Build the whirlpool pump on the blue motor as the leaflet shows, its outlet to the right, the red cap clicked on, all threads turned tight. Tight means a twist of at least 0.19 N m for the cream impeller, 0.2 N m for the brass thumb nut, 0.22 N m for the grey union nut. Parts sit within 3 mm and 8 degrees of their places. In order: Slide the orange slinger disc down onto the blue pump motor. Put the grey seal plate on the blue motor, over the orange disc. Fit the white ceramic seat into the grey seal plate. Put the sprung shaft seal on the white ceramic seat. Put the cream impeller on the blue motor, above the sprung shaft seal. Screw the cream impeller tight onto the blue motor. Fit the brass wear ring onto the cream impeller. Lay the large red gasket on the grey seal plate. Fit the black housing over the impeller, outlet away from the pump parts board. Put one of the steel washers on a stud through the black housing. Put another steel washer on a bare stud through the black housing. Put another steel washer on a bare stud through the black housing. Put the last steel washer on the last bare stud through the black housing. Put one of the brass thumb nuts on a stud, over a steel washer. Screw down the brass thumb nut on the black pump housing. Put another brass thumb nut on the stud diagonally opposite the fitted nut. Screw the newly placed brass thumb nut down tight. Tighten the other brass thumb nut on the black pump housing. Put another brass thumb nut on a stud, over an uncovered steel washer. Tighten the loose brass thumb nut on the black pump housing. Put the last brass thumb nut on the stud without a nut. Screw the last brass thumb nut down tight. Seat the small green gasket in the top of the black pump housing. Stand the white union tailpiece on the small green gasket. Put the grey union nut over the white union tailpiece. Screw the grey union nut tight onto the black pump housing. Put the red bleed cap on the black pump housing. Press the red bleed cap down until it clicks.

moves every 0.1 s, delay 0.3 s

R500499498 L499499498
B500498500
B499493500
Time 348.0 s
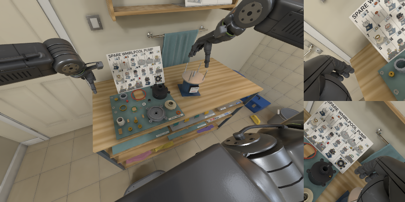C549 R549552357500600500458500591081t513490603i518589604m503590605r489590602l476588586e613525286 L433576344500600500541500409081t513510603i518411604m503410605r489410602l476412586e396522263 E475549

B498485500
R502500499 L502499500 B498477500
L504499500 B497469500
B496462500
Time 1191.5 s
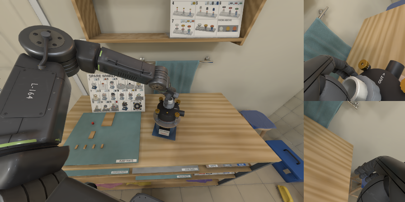C542 R619558290500600500531500595081t513490603i518589604m503590605r489590602l476588586e621534196 L523590352499600499432499426053t513492605i520427605m505427605r492466550l482467545e437521321 E518542

L499500500499570498500t501469494i499515499m500515498r500499499
L499500499499570498500t500472495i499513499m500513498l500499499e533539514
L499500499498569498500t499476496i499512499m501512498
L500500498498554497500t499481497i499510500m501510499
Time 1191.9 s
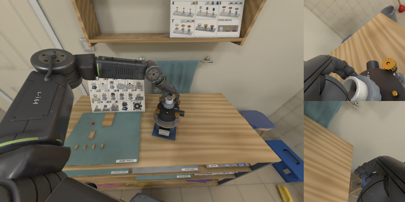C542 R619558290500600500531500595081t513490603i518589604m503590605r489590602l476588586e621534196 L523590353498600500401498488052t513492605i520428605m505428605r492465548l482466544e432535325 E518542

Lt498485498i500507500m501508499r500499499
Lt498489499i500506500m500506500
Lt498489499i500504500m500504500
L499500498500502500500t498490500
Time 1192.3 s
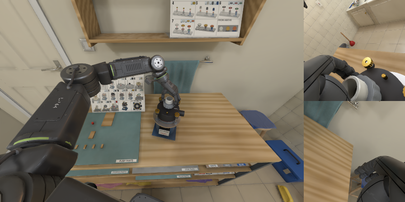C542 R619558290500600500531500595081t513490603i518589604m503590605r489590602l476588586e621534196 L522589353499600500417499555052t514492605i520427605m505428605r492464548l482465543e442545329 E518542

Lt499486499i499506500m500506499
Lt500484499m500507499
Lt500493500i500503500m500503500
Lt501500500i500499500m500499500
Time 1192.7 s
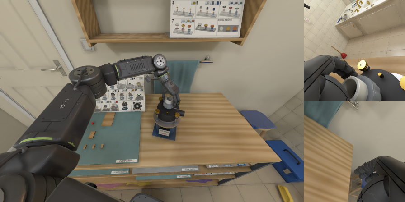C542 R619557290500600500531500595081t513490603i518589604m503590605r489590602l476588586e621534195 L523589352500600499425501566053t512493604i520428605m505428606r492464547l482465543e445546329 E518542

Lt500501500i500498500m500498500
Lt500502500i500497500m500497500
Lt500502500i500497500m500497500
Lt500503500i500497500m500497500
hold
Lt500502500
L498499500500489500500r500500503l500501501
L498499500500475500500t500499500r500502505l500502504e479493497
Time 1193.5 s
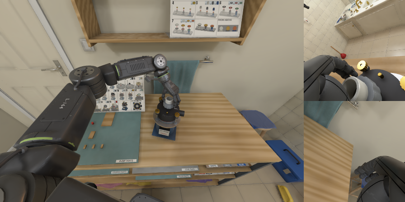C542 R619558290500600500531500595081t513490603i518589604m503590605r489590602l476588586e621534195 L523590352500600499425501566061t513498604i520424605m505424605r492464547l482465543e445546329 E518542

L498499500500459500500t500499500r500503505l500501503
L498499499500447500500r500502504l501501505e462480491
L498499499500440499500r500500503
L499499498500436499500r500500503l501501503e475459486
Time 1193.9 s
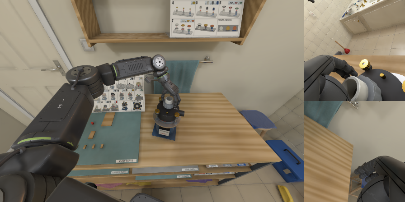C542 R619558290500600500531500595081t513490603i518589604m503590605r489590602l476588586e621534195 L523590352500600500417500555063t512499604i520424605m505424605r492465550l482466545e443546329 E518542

L499499498501435498500
L500498498501435498500l500500501
L499498498501435498500l500500501e512452486
L499498498501435498500
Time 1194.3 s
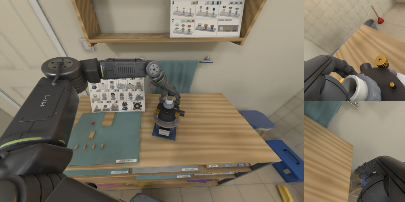C542 R619557290500600500531500595081t513490603i518589604m503590605r489590602l476588586e621534195 L523590353498600500400498496062t513498604i520424605m505424605r492466554l482467549e433538326 E518542

L499498499501435498500
L500498501502435499500
L500498501502449499500
hold
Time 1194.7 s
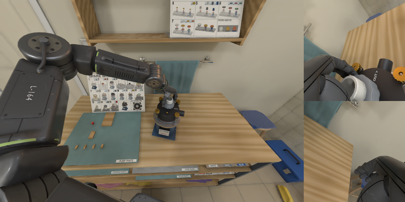C542 R619558290500600500531500595081t513490603i518589604m503590605r489590602l476588586e621534196 L522590352499600499426498433062t513498604i520424605m505424605r492466555l482467550e434523322 E518542

L499498500502485500500
hold
hold
hold
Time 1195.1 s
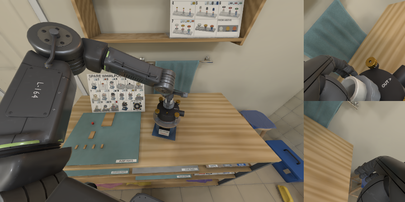C542 R619558290500600500531500595081t513490603i518589604m503590605r489590602l476588586e621534196 L523590352501600500468500405062t513498604i520424605m505423605r492466555l482467550e443519321 E518542

Lt500498500i500501500m500502500
Lt500495500i500504500m500505500
Lt500495500
Lt500495500i500504500m500505500
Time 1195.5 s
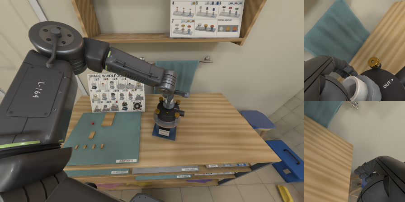C542 R619558290500600500531500595081t513490603i518589604m503590605r489590602l476588586e621534196 L523590353501600500470500404062t513498604i520424605m505423605r492466555l482467550e445518321 E518542

Lt500495500i500501500m500502499
Lt501479498i499509500m500509498r500500499l500500499
Lt502465493i499517499m500517497r500500497l500500498
Lt503460490i498519498m500519496l501500498
L499499500500501500500t503463490i498519497l501500498
L499500500500510500500t502467492i498517498m500517496r500500498l501500498e494500499
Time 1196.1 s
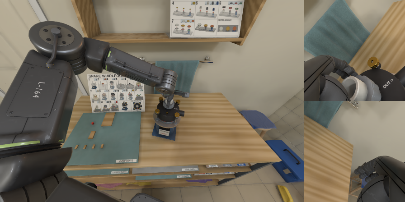C542 R619558290500600500531500595081t513490603i518589604m503590605r489590602l476588586e621534196 L523590352500600500470500405053t513493604i520428606m505428605r492466555l482467550e445518321 E518542

L499500500500522500500t501473495i499513499m500514498r500500498l500500498
L498500500500537500500t500481497i500509499m500510498r500500498l500500498
L498501499500550500500t500486499i500506500m500507499r500500498l500500498
L498501499500559500500t500490500i500504500m500505500r500500498
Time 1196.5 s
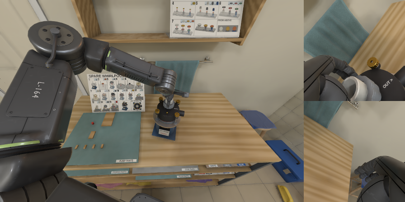C542 R619558290500600500531500595081t513490603i518589604m503590605r489590602l476588586e621534196 L523590353500600500466500406051t513492605i520428605m505429605r492466552l483467547e444518321 E518542

L498500499500564499500t499492500i500504500m500504500l500499498
L499500500500565498500t499493500i500503500r499499499l500499499
L499500500500566498500t500489499i500506500m501507499l500499500
L499500500500566498500t501479497i499511499m501512498r499498500e504550515
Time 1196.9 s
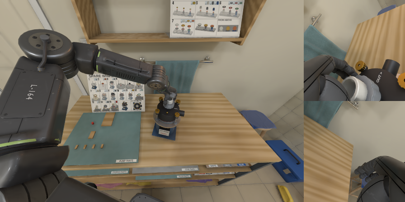C542 R619558290500600500531500595081t513490603i518589604m503590605r489590602l476588586e621534196 L523590352499600499425499434053t513493605i520427605m505427605r492466549l483467545e436522322 E518542

L499500500499567498500t502468493i499516499m500516497l500499500
L499500499499567498500t501466492i498517498m500517496r500499499l500499499
L499499499498566498500t500471494i498515499m500515497e544527512
L500499498498551498500t499475496i498512499m500513498r500499498
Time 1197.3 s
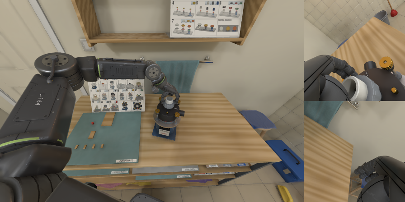C542 R619557290500600500531500595081t513490603i518589604m503590605r489590602l476588586e621534196 L523590353499600501400499497052t513493605i520428605m505428605r491465549l482466544e431535325 E518542

L500499498498532499500t499481498i499510500m500510499
L500500498499515499500t498487499i499507500m500507500l500500499
Lt497490499i500505500m500505500
L499500498t497492500i500503500m500504500
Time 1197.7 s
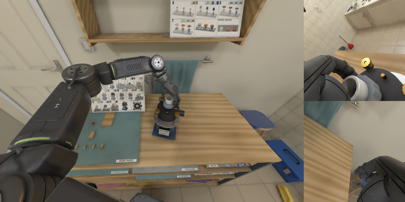C542 R619557290500600500531500595081t513490603i518589604m503590605r489590602l476588586e621534196 L523589353500600500418500557052t514492605i520428605m505428605r491464547l482465543e441545329 E518542

Lt498488499i500505500m500506499r500500501l500500501
Lt499485499i499506500m500507499
Lt500493500i500503500m500503500l500500501
Lt501500500i500499500m500499500r500500499l500500499
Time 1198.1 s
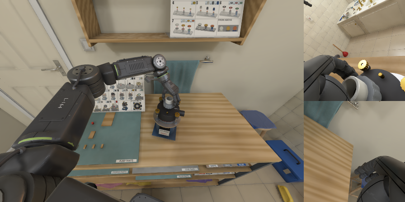C542 R619557290500600500531500595081t513490603i518589604m503590605r489590602l476588586e621534196 L523590352501600499423501563054t512494605i520428605m505428606r491464547l482465543e445545329 E518542

Lt500501500i500498500m500498500
Lt500502500i500497500m500498500
Lt500502500i500497500m500497500
Lt500503500i500497500m500497500
Lm500497500
L499499499500499500500t500501500r500500501l500500501
L499499500500489500500r500503503l501501504
L498499500500476500500r500502505l501501503
L498500500501460500500r500501503l501502505
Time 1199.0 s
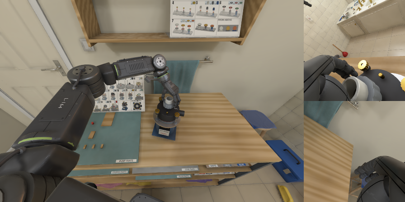C542 R619557290500600500531500595081t513490603i518589604m503590605r489590602l476588586e621534195 L523590352501600499423501563062t513498605i520424606m505424606r492464547l481465542e444545329 E518542

L498500499500448500500r500500502e464480491
L498499499500441500500r500499503l500500503
L498498498500437499500l500500501
L499498498501436498500r500499503l500500502e489450484
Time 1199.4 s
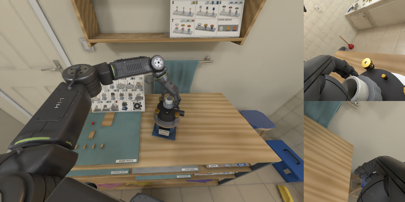C542 R619557290500600500531500595081t513490603i518589604m503590605r489590602l476588586e621534195 L523590353500600500412500547063t513499605i520424606m505423606r492466551l482466546e440544329 E518542

L500498498501436498500r500500502
L499498498501437498500e514453486
L499498498501437498500r500501501
L499498499501436498500
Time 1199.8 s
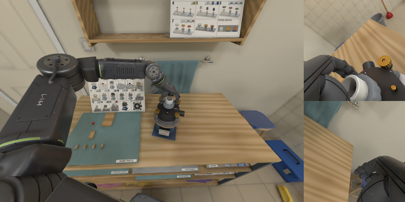C542 R619558290500600500531500595081t513490603i518589604m503590605r489590602l476588586e621535195 L523590353498600500401498484063t513499605i520424606m505423606r492465554l482467549e432534325 E518542

L500498500502436499500
L500498501502450499500
L500498501502468500500
hold
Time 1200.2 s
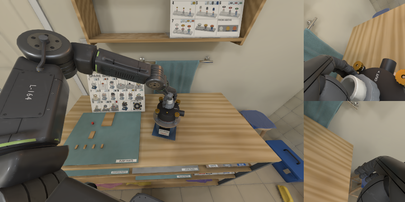C542 R619557290500600500531500595081t513490603i518589604m503590605r489590602l476588586e621534196 L522590352500600499432499427063t513499605i520424606m505423606r492466555l482467550e436521321 E518542

hold
hold
hold
Lt500498500i500501500m500501500
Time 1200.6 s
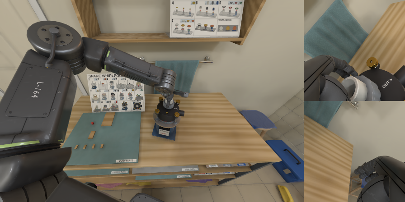C542 R619558290500600500531500595081t513490603i518589604m503590605r489590602l476588586e621534196 L523590353501600500469500405063t513499605i520424606m505423606r492466555l482467550e444518321 E518542

Lt500495500i500504500m500505500
hold
Lt500495500i500504500m500505500
Lt500495500i499501500m500502499
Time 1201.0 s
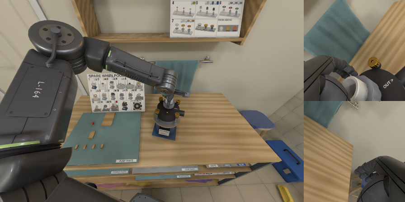C542 R619557290500600500531500595081t513490603i518589604m503590605r489590602l476588586e621534196 L523590353500600500470500404062t513498605i520424606m505423606r492466555l482467550e445518321 E518542

Lt501480498i499509499m500509498r500500498l501500498
Lt502465493i498516498m500516496
Lt503460490i499519498m500519496r500500497
L498499499500501500500t503463491i499519498m500519496l501500498
L499500500500510500500t503469493i499516498m500516497r500500498
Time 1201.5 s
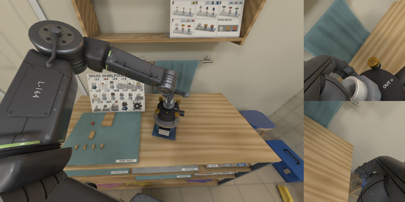C542 R619557290500600500531500595081t513490603i518589604m503590605r489590602l476588586e621534196 L523590353500600500470500405053t513493604i520428605m505428605r492466555l482467549e445518321 E518542

L499500500500522500500t502476496i499512499m500512498r500500498l501500498e484503500
L499500499500537500500t501483498i499509500m500509499r500500498l500500498
L498500499500550500500t501487499i499506500m500506499r500500498
L498500499500559499500t501490500i499505500m500505500r500500498l500500498
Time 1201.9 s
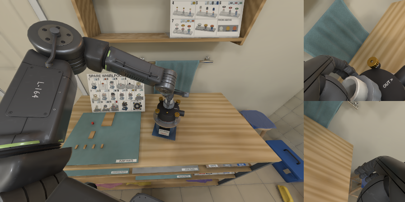C542 R619557290500600500531500595081t513490603i518589604m503590605r489590602l476588586e621534196 L523590353500600500466500406051t513492605i521429605m505429605r492466552l483467547e444518321 E518542

L498500499500563499500t501493500i499504500m500504500r500499498l500499498
L499500500500565498500t500493500i500505500m501505500l500499499
L499500500500566498500t500487499i500508500m501508499
L499500500499566498500t501478497i500513499m500512498r499499500l500499500
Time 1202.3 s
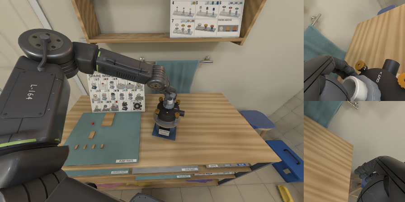C542 R619558290500600500531500595081t513490603i518589604m503590605r489590602l476588586e621535196 L523590352499600499424499434053t513493605i520427605m505427605r492466550l482467545e436521321 E518542

L499500499499567498500t502468493i499517498m500516496r499499499e519545515
L499500499499567498500t501469494i499516498m500515497l500499499
L499500498499566498500t500473495i499514499m500513498
L499500498498551498500t499478496i499512499m500511498r500499499
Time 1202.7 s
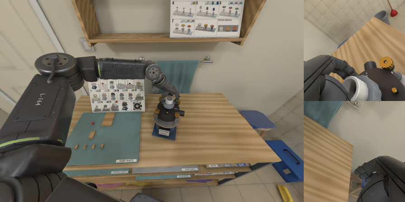C542 R619557290500600500531500595081t513490603i518589604m503590605r489590602l476588586e621535196 L523590353499600500400499497052t513493605i520428605m505429605r492465549l482466544e432535325 E518542

L499500498498532499500t499483498i499509500m500509499
Lt498488499i499506500m500506499r500499499
Lt498491500i499505500m500505500
L499499498500502500500t498493500i499504500m500504500
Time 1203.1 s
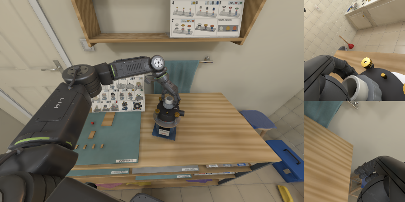C542 R619557290500600500531500595081t513490603i518589604m503590605r489590602l476588586e621534196 L523590353500600500418500557052t514493604i521428605m505429605r491464548l482465543e441545329 E518542

Lt499491500r500501501l500500501
Lt500485499i499507500m500507499
Lt500482498i499508499m500508498
Lt500492500i500503500m500503500
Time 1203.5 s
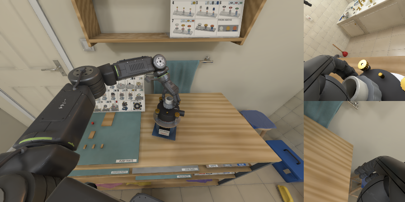C542 R619557290500600500531500595081t513490603i518589604m503590605r489590602l476588586e621534196 L523590352500600499423501563054t513494605i520428605m505429606r491464547l482465543e445546329 E518542

Lt500501500i500499500m500499500r500499499l500500499
Lt500502500i500498500m500498500
Lt500502500i500498500m500498500
L498500499t500502500i500497500m500497500
Lt500503500i500497500m500497500
hold
L499500499500499500500t500501500m500498500r500500501l501501502
L499500499500489500500i500499500r500502505l501502503e492496499
L499500500500475500500m501499500r500501503l501501505
L498499500500459500500r500503504l500500503
L498499499501447500500r500502503l500500502e464479491
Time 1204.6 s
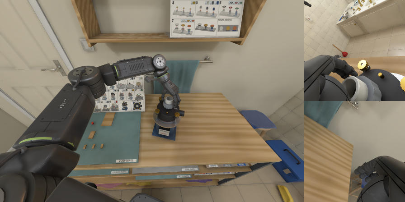C542 R619557290500600500531500595081t513490603i518589604m503590605r489590602l476588586e621534195 L523590352500600499423501563062t513499605i520424605m505424605r491464547l481465543e444547329 E518542

L498499499501439500500l500500501
L499498498501436499500r500500502l500500501e477455485
L499498498500434498500l500500501
L499498497500434497500l500500501
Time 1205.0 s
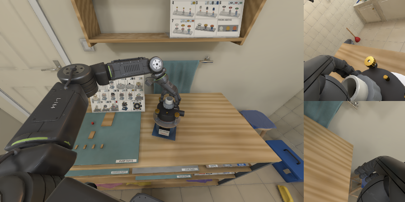C542 R619558290500600500531500595081t513490603i518589604m503590605r489590602l476588586e621535195 L523590353499600500406499534063t513499604i520424605m506424605r492467552l482466548e437544328 E518542

L499498498500435498500r500499501e515455487
L499498498501435498500
L500498500502434499500l501500501
L500498501502434499500r500500501
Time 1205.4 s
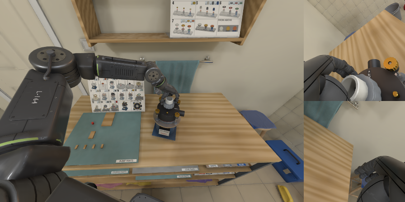C542 R619558290500600500531500595081t513490603i518589604m503590605r489590602l476588586e621535196 L523590353498600500406498466063t513499604i520424605m506424605r492467554l482467549e432529323 E518542

L500498501503448499500
hold
L499498500502485500500
hold
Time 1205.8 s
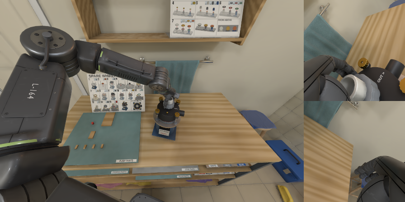C542 R619557290500600500531500595081t513490603i518589604m503590605r489590602l476588586e621535196 L522590352500600498449498414063t513499604i520424605m506423605r492466555l482467550e440520321 E518542

hold
hold
Lt500498500i500501500m500502500
Lt500495500i500505500m500505500
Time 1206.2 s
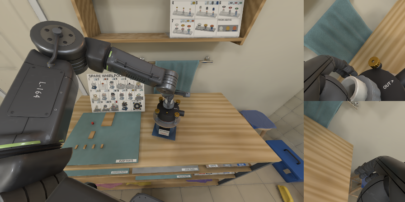C542 R619558290500600500531500595081t513490603i518589604m503590605r489590602l476588586e621535196 L523590353501600500475501403063t513499604i520424605m506423605r492466556l482467550e445518321 E518542

Lt500495500
Lt500495500i500505500m500505500
Lt500489500i500504500m500505499r500500499
Lt501474497i499512500m499512498r500500498l500500498
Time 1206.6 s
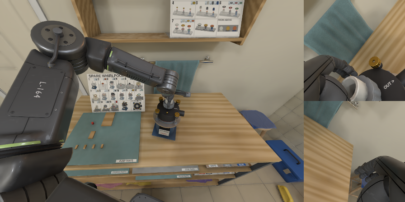C542 R619558290500600500531500595081t513490603i518589604m503590605r489590602l476588586e621535196 L523590353500600500475501403060t513497604i520425605m506425605r492466556l482467550e446518321 E518542

Lt503460490i498519498m499519495r500500497
L499500499500509500500
L499500500500521500500t503463490i498520497m500520495r500500498l500500498e485503500
L499500500500538500500t502468493i499517498m501517497r500500498
L499501500500552500500t502475496i499514499m501514498r500500498l501500498
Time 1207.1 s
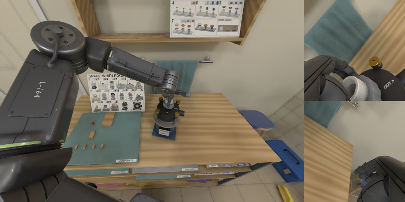C542 R619557290500600500531500595081t513490603i518589604m503590605r489590602l476588586e621535196 L523590353500600500475500403051t513492605i520428606m504428605r492466553l482467548e446518321 E518542

L499501499500562499500t501482498i499510500m501510499r500500498l501499498
L498500499500566499500t501488499i499507500m501507499r500500498
L499500500501568498500t501491499i499505499m501506499r500500498l500500498
L499500500501568498500t501494500i500505500m501505499r500499498l500500498
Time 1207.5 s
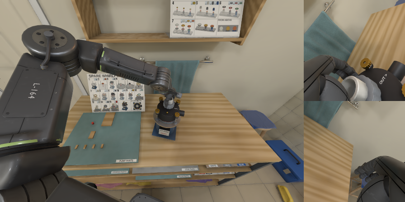C542 R619557290500600500531500595081t513490603i518589604m503590605r489590602l476588586e621535196 L523590353499600499440499420052t512492605i520428606m505428605r492467551l482467546e440520321 E518542

L499500500500569497500t501490500i500507500m500507499
L498500499499569498500t500482498i500509499m500510498l500499499e517548515
L498500499498570498500t500475496i499513499m500513498r500499499
L499499499498569498500t500470494i498516498m500515497e545527511
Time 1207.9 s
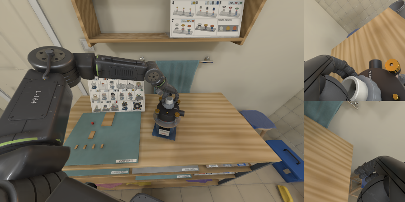C542 R619557290500600500531500595081t513490603i518589604m503590605r489590602l476588586e621535196 L523590353498600500403498478054t513494605i520428605m505428605r492466549l482466544e431531324 E518542

L499499498498554497500t500474495i498515499m500514497
Lt499479497i499512499m500512498r499499499
L499499498499516498500t499483498i499510499m501510498
Lt499488499i499507500m501507499l500500499
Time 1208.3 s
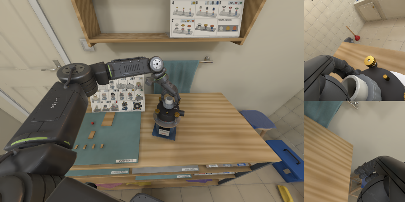C542 R619557290500600500531500595081t513490603i518589604m503590605r489590602l476588586e621535196 L522590353498600500412499548051t514492605i520428605m505428605r492465548l482465543e438544328 E518542

Lt499491499i499505500m501505499r500499499
Lt499493500i499504500m501504499r500499500
Ll500500501
Lt500497500i500502500m500502500r500501500l500500501
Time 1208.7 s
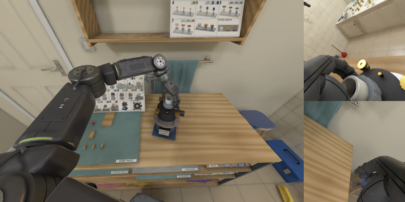C542 R619557290500600500531500595081t513490603i518589604m503590605r489590602l476588586e621535195 L523590353500600499424501565053t513493604i520428605m505428605r491464547l482465543e445546329 E518542

Lt500499500i500499500m499500500r500501500
Lt500501500m500499500
Lt500501500i500498500m500498500
Lt500502500i500497500m500498500
Lt500504500i500496500m500496500
Li500497500m500497500
Lr500500501l500500501
Lt500501500r500502503l501502504
L499500499500499500500t500499500r500501505l500501503
L499500499500489500500r500501503l501502503
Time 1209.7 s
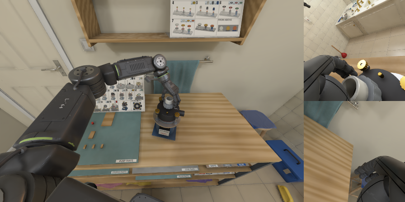C542 R619557290500600500531500595081t513490603i518589604m503590605r489590602l476588586e621535196 L523590353500600499424501565063t513499604i520423605m505423605r491465547l481465543e445546329 E518542

L499500499500475500500r500500502l501501502
L498499499501459500500r500500502l501501502e466488494
L498499499501447500500
L498499499500439500500r500500502l500500502e466469488
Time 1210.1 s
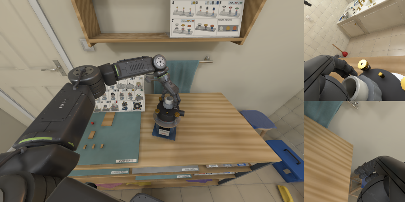C542 R619557290500600500531500595081t513490603i518589604m503590605r489590602l476588586e621535195 L523590352500600499421501561063t513498604i520423605m505423605r491466552l482467547e445546329 E518542

L499499498500436499500r500500502
L499499498500435498500
L499498498501435498500e504442482
L499498498501435498500r500500501e516448485
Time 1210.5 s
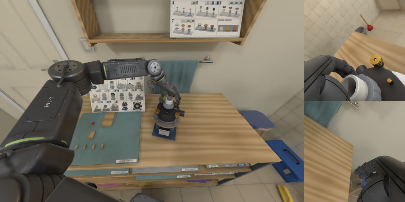C542 R619558290500600500531500595081t513490603i518589604m503590605r489590602l476588586e621535195 L523590353498600500401498511063t513498604i520423605m505423605r492466554l482468549e435541327 E518542

L499498498501434498500e523464491
L500498499501434498500
L500498500502434499500
L500498501503449499500
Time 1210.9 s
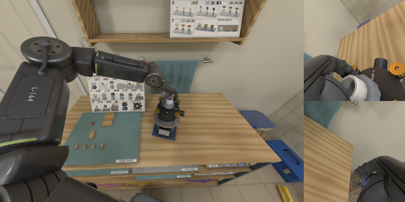C542 R619557290500600500531500595081t513490603i518589604m503590605r489590602l476588586e621535196 L522590352499600499416498445063t513498604i520423605m505423605r492466555l482468550e433525322 E518542

L500497501503468500500
L499498500
hold
hold
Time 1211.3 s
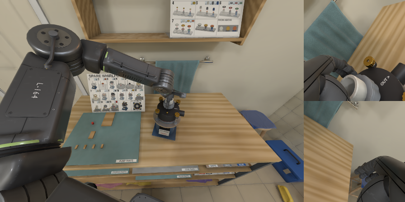C542 R619558290500600500531500595081t513490603i518589604m503590605r489590602l476588586e621535196 L523590352501600499465499406063t513498604i520423605m505423605r492466555l482468550e442519322 E518542

hold
Lt500497500i500502500m500502500
Lt500494500i500505500m500505500
Li500505500
